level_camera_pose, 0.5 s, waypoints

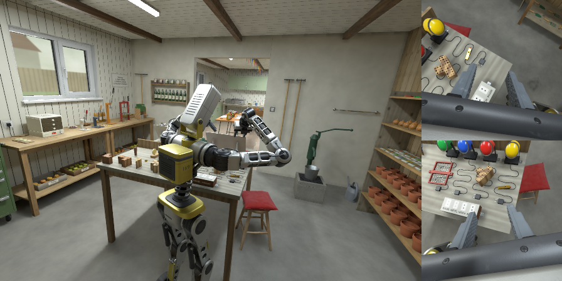R 201 291 1206, -7 74 67, 99 0 11, 50. L 44 291 1348, 67 74 1, 1 0 -100, 50. Base. Camera 718, 1 27 96, 100 -5 0
R550573551493574567599500511050 L511573587567574501501500400050 B500500500

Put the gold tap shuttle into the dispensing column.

R550573552 B502500480
